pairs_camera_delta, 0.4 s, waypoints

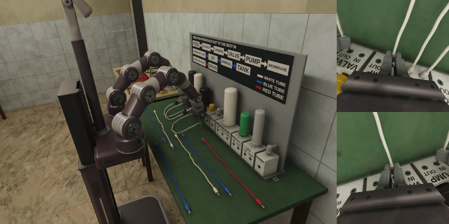R 221 61 1379, 29 68 67, -35 -58 74, 13. L 174 4 1496, 42 85 33, -32 -20 93, 13. Base. Camera 759, -9 -89 -46

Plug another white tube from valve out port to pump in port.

R: position x=+15 y=-5 z=+4 rotation rx=+0.1 ry=+0.1 rz=-0.1 grip=-13 | L: position x=+16 y=-4 z=+4 rotation rx=+0.2 ry=+0.2 rz=-0.4 grip=-12 | base forward=+0 left=+0 turn_left=+0.0
